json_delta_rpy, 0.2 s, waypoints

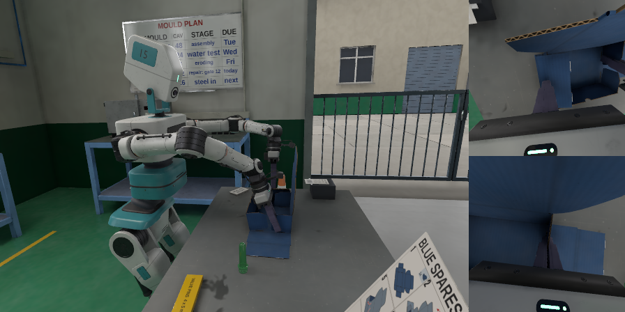R 579 -135 22, 36 -1 -93, -3 -100 0, 2. L 552 120 101, 0 -20 -98, 0 -98 20, 0. Base. Camera 610 -1092 544, -19 95 -23, 98 19 -4

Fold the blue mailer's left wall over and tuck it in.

{"right": {"position": {"x": -2.4, "y": -0.2, "z": -11.5}, "rotation": {"roll": 0.3, "pitch": 1.8, "yaw": 0.3}, "grip": 0.00}, "left": {"position": {"x": 1.4, "y": -19.6, "z": -3.8}, "rotation": {"roll": 5.7, "pitch": 0.0, "yaw": -0.5}}, "base": {"forward": 0.1, "left": 0.0, "turn_left": 0.0}}
